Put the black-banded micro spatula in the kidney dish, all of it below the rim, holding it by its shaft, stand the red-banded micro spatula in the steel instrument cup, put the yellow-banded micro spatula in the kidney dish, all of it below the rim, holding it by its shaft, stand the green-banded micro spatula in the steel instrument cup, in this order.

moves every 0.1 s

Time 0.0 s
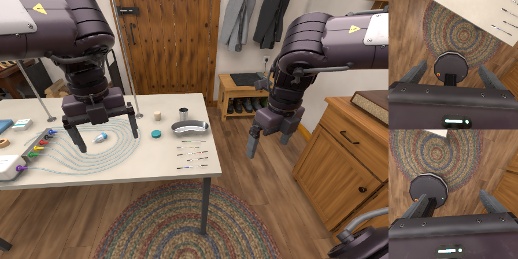C538 R552591341500600500590500543110e599508285 L449579334500600500590500543110e430507262

R501502502 L501501502
B502500497
B508500488
R500502502 L500502503 B516499476
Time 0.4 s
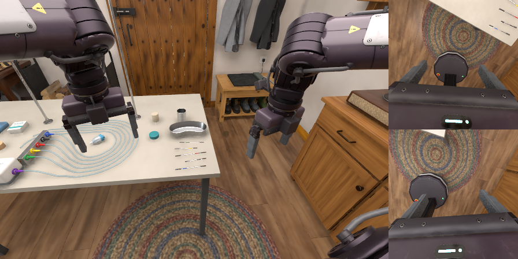C538 R552591341500600500590500543110e599508286 L449579335500600501590500543110e430507262

B524499464
B531498453
B537497444
B542496437
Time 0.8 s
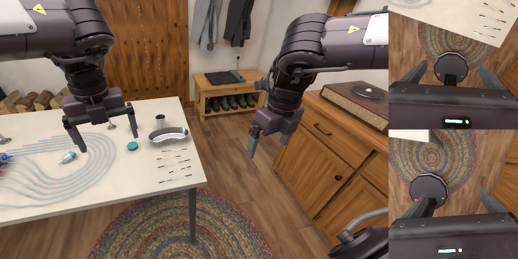C539 R551592340500600500590500543110e597508282 L448580334500600500590500543110e429507256

B548495430
B549496426
B549496425
B549496425
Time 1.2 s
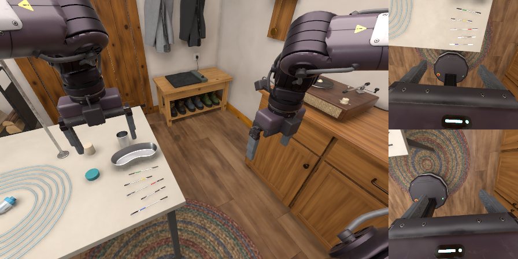C539 R551591338500600500590500543110e598508281 L448579332500600500590500543110e427506253

B547496427
B545496431
B542496436
B537497444
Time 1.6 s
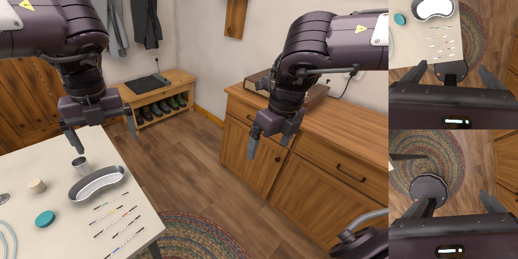C539 R551591338500600500590500543110e598508279 L448580332500600500590500543110e427506253

B530498454
B524499464
B517499475
B509499486
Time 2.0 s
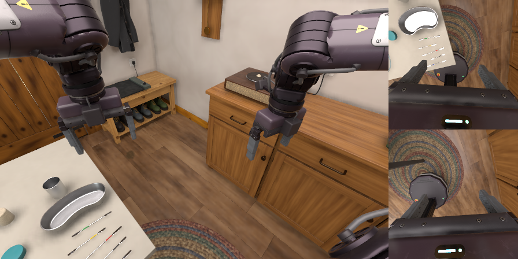C539 R551591338500600500590500543110e599508279 L448579331500600500590500543110e427506255

hold
hold
hold
hold
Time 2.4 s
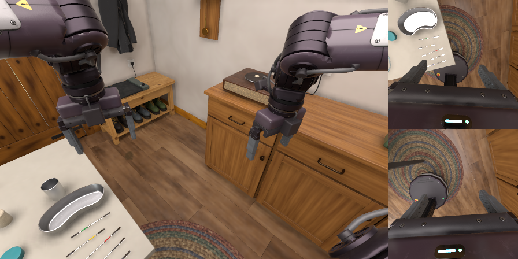C539 R551591338500600500590500543110e598508280 L448579332500600500590500543110e426506258

hold
hold
hold
hold
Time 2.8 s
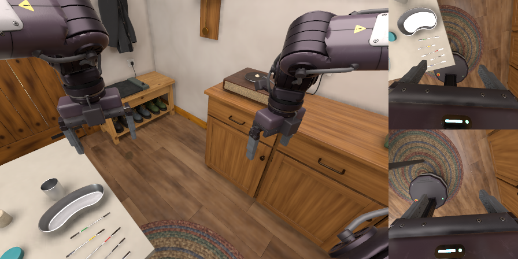C539 R551591338500600500590500543110e598508280 L448580332500600500590500543110e427506257

hold
hold
L499503498500501500500
L495509495499504501500
